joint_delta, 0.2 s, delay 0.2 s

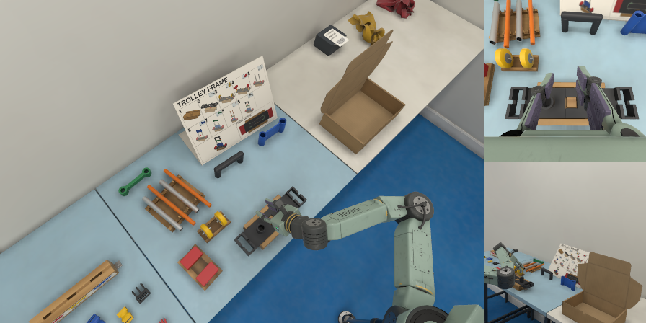R joints 65 86 -79 134 -127 84 67, 739 6 137, 70 0 -72, 0 -100 0, 40. Torso joints 605. Base. Camera 574 311 1142, 32 -33 -89, -68 -74 3

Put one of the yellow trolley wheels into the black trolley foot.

R282549518290631565502500 T499 B500500500
